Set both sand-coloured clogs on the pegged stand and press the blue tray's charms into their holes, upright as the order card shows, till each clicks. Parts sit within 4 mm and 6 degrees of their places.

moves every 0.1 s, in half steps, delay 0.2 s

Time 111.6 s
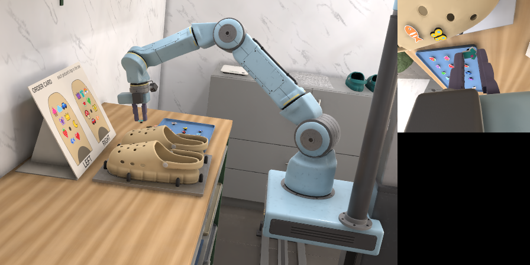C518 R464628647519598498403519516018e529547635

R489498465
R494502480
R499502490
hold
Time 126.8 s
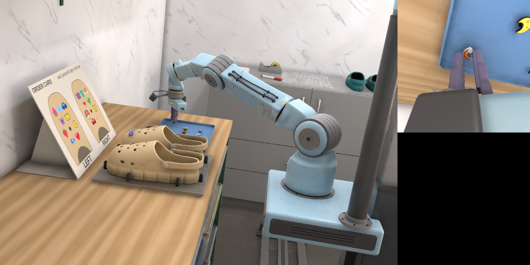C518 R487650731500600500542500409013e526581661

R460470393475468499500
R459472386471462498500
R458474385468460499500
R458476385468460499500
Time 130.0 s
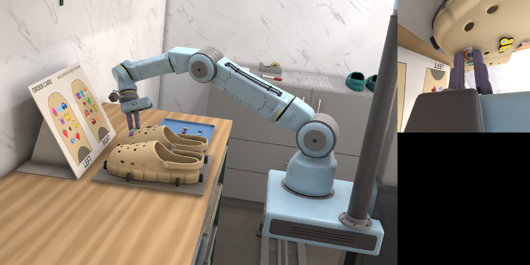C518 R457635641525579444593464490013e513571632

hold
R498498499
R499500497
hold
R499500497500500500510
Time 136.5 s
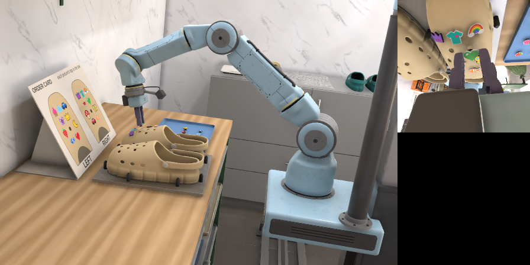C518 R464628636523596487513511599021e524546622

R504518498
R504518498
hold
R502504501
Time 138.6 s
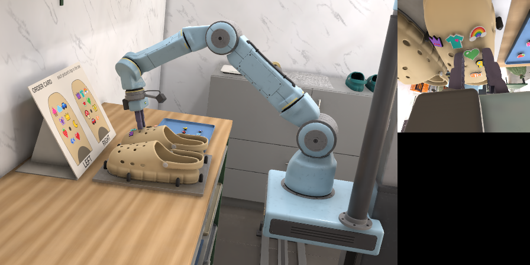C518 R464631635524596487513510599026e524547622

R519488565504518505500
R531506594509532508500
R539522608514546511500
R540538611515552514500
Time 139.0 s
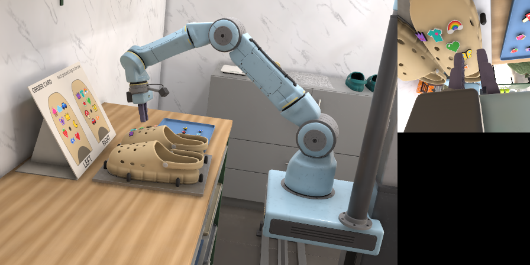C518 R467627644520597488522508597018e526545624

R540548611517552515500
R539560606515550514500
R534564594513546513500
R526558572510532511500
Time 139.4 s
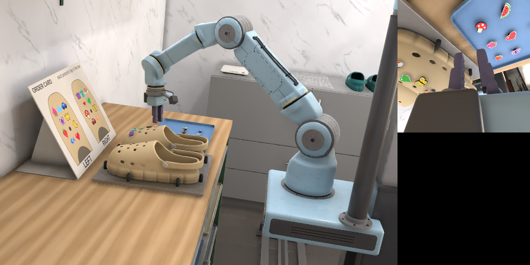C518 R475636668507600494556501583019e531543632

R517546548506518506500
R510526522
R503508507502502501500
hold
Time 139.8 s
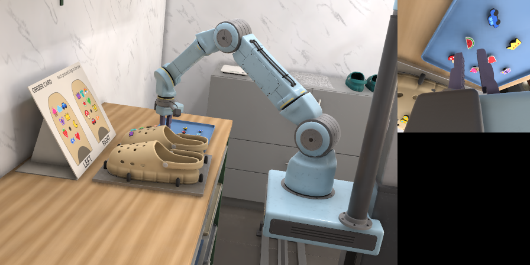C518 R481647682500600499572501569019e531547640

hold
R498514499
R498528499
R498532499
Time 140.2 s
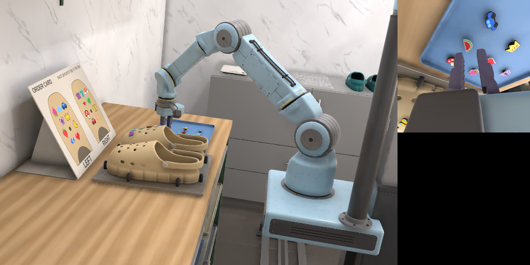C518 R481648682500600500573500569019e531547640

R500522500
R502512501
R502504501501500498482
hold
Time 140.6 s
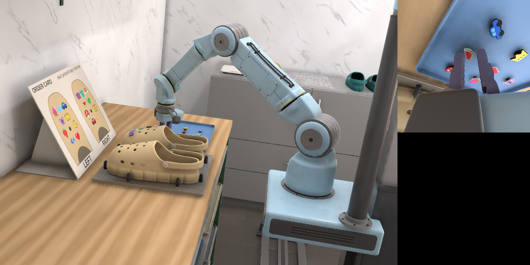C518 R481653682500600500573500569019e529550641

R500498500500500500500
hold
hold
hold
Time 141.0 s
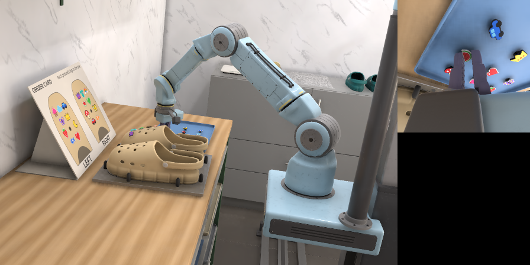C518 R481653682500600500573500569011e529551641

R500498500
R500486500
R499470495
R491452476501508498500
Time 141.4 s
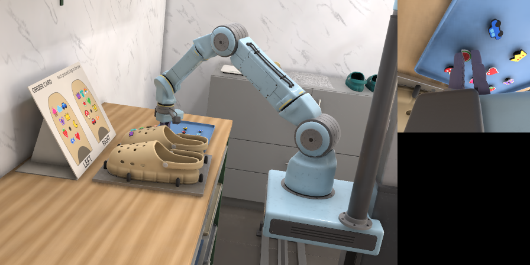C518 R481653682500600500573500569011e529551641

R483444452503518495500
R473440429505532491500
R467438416509546489500
R466440406510552487500
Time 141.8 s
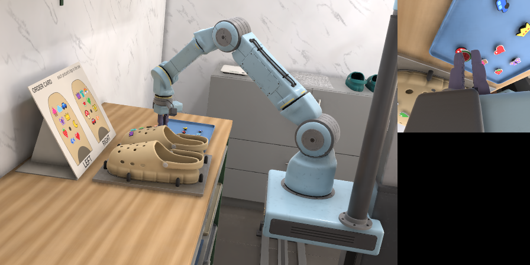C518 R478643675503600501579497562011e530545635

R465448404508552486500
R462456402507552488500
R460464401507550488500
R466476409507544488500
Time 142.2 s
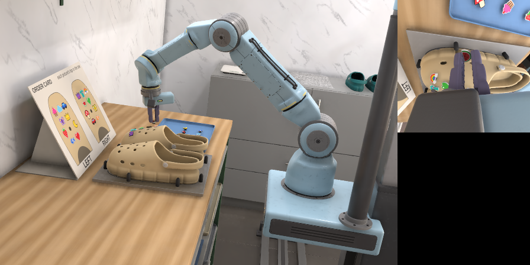C518 R471630655513599505595486527011e526542616

R472484420506538490500
R477492434504526493500
R482498449502516497500
R489504468
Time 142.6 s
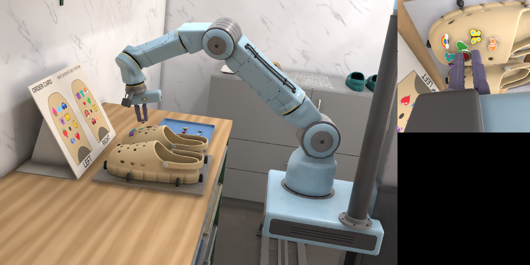C518 R464625636523597505597478495011e521545602

R495508481500502500500
hold
hold
hold
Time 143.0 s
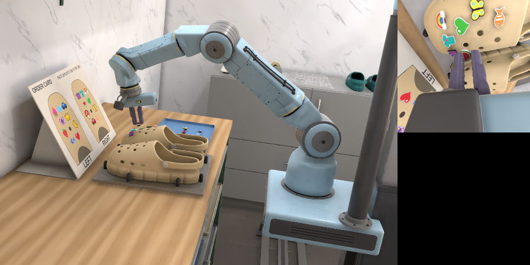C518 R461626630524597504597477490011e520547598

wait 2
R502514501498500499500
R504528500497498498500
R506532501
R506524501
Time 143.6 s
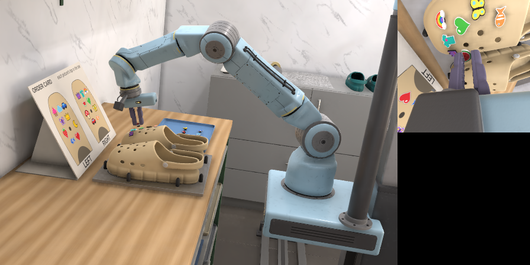C518 R462627630524597504597476491011e519548598

R506520501
R504520500
R504520500
R504516500501500498500
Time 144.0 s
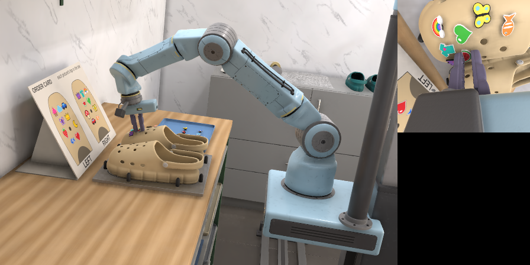C518 R463632630524597503597476492011e518549598

R500506500
R498494499
R497492501
hold
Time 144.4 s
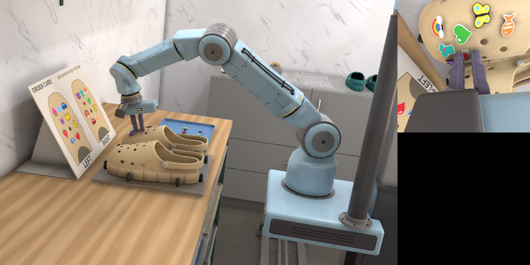C518 R463632630525597504597476492011e518549598

hold
R498496499
hold
R500500500
R502502501
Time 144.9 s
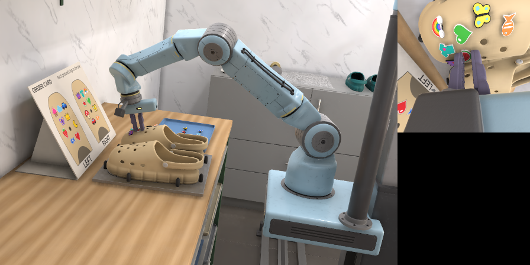C518 R462631630525597503597475492011e518549598

hold
R500502500500500500510
R500500500500500500505
R500498500
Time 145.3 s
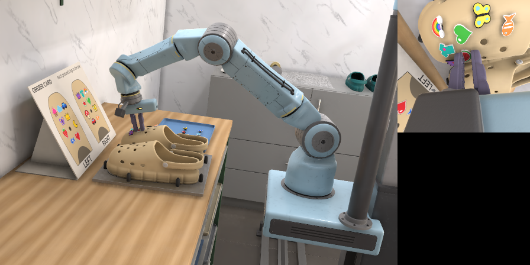C518 R463631630525597503597476492011e518549598

R496486500
R492476505500500500508
R504476533499496502500
R521486565499490502500
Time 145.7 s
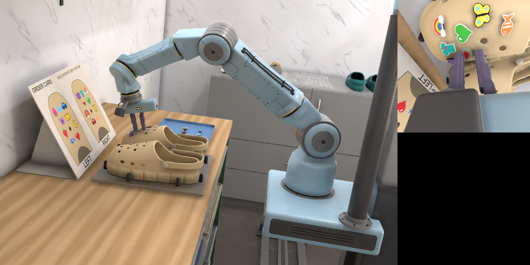C518 R462630630525597503597475492016e519549598

R538496591495478504500
R547504606494466506500
R552508614495460509500
R552514611494456510500
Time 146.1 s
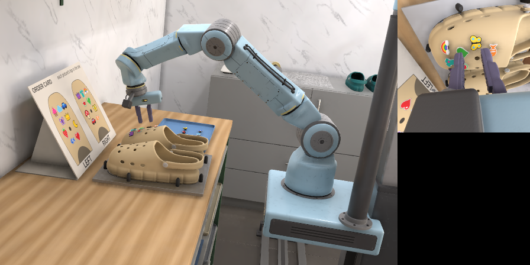C518 R466627642523597504597477501024e521545605

R551518608492456509500
R552522611493456507500
R551526608495458509500
R551530608494456510500
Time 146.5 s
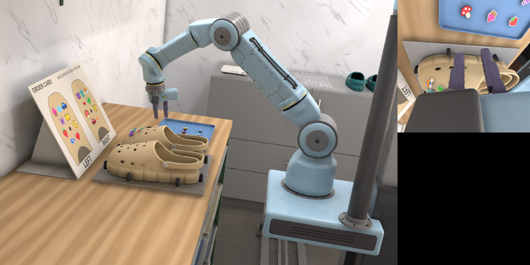C518 R478630666514599505593485532024e528541620

R549534607494456510500
R549538607493458507500
R548542602493460507500
R547544599495464509500
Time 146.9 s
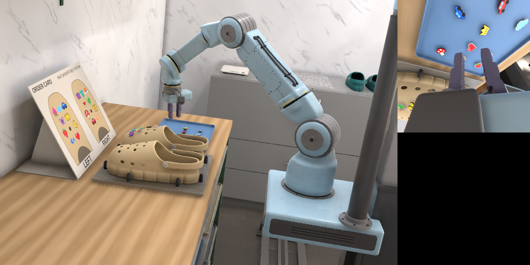C518 R489636690506600503578493562024e535543639

R537540577497478505500
R526534553499490502500
R510518525
hold
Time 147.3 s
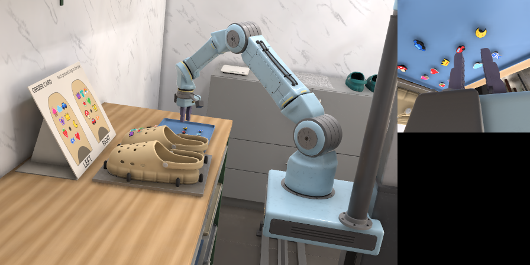C518 R499645710501600499561500579024e541550656

R500500500
hold
hold
hold
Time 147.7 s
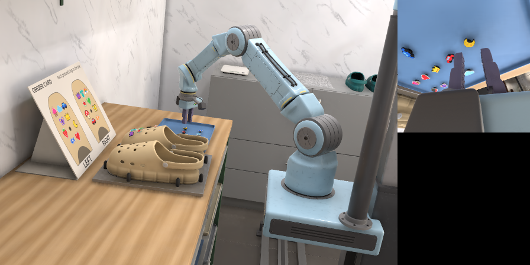C518 R500648714500600500560500580024e542552659

R497514498500496500500
R497528498500494500500
R498530499
R500522500
hold
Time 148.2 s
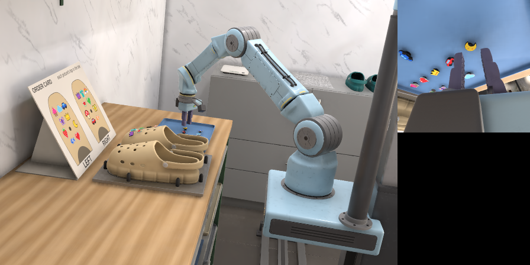C518 R499651713501600500558500581024e541554660

R502504501500500500476
hold
hold
hold
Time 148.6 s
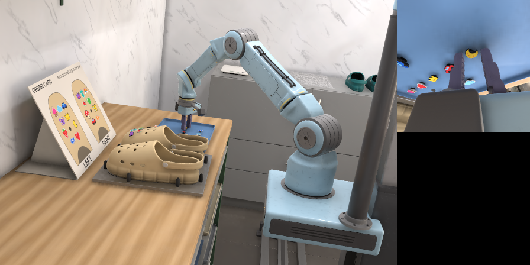C518 R500654713501600500558500581022e541556661

hold
hold
R499498502
R500484500
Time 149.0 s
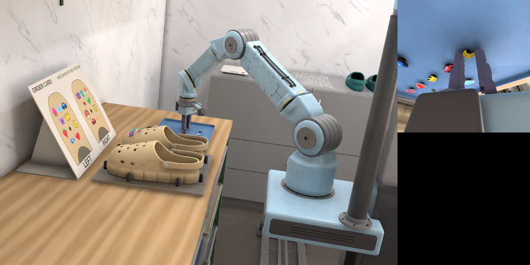C518 R500654713500600500558500581016e541556661

R500468496
R492450474
R483440452498502499500
R475438422493506496500
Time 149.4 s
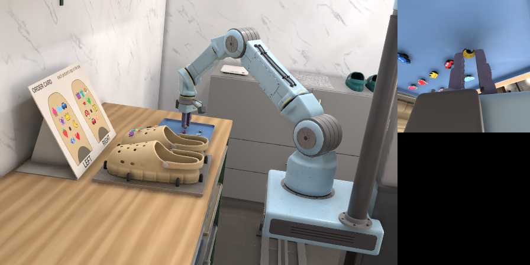C518 R500650713500600500558500581016e541554660

R470442404488508493500
R465448392486510489500
R465454389486510489500
R465458385486512489500
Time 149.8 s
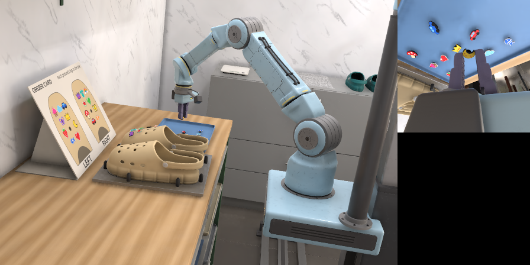C518 R495637698503600495561502579016e541544649

R463460384486512489500
R462466383485510491500
R462472383485510491500
R462478383484512488500
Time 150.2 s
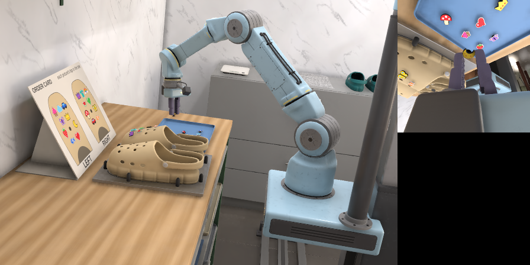C518 R487628674510598485568504573016e538538637

R462484383486512489500
R462490383485510491500
R463496381485510491500
R462502383486510489500
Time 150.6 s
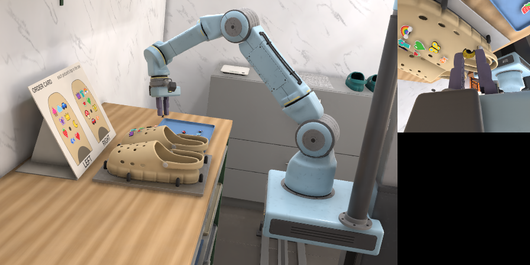C518 R478623649516595474574506567016e534537627

R463506384487510490500
R466506395488510493500
R472508408490508494500
R479508424
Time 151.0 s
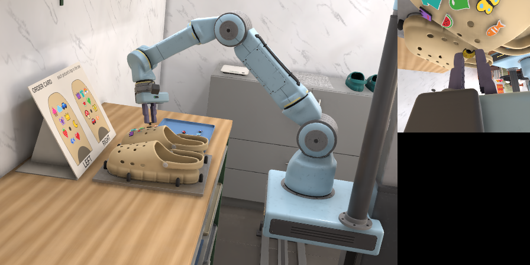C518 R470623623520590463580507560016e529540618

R483508443497502498500
R491508464
R495510478
R499506490499500502500
